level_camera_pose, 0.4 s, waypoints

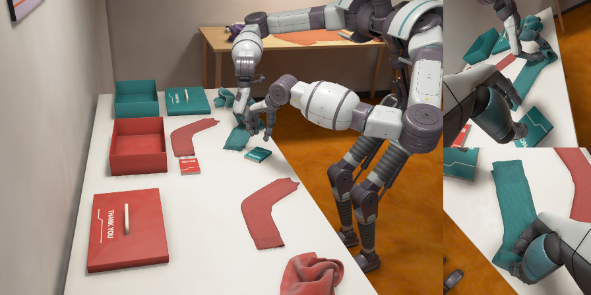R 158 749 1681, 54 78 31, -69 62 -37, 10, tips 21 43 153, 30 73 155, 6 73 154. L 164 697 1431, -1 100 1, 62 1 -78, 41, tips 21 -28 154, 30 -88 155, 6 -89 155. Base. Camera 789, 1 47 88, 100 -2 0
R539687670554578531431562463010t500500500i500500500m500500500 L541674608499600501562501422041t500500500i500500500m500500500 B500500500

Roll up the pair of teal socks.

R538687670551581529429559461018t500496500i500504500m500503500 Li500501500
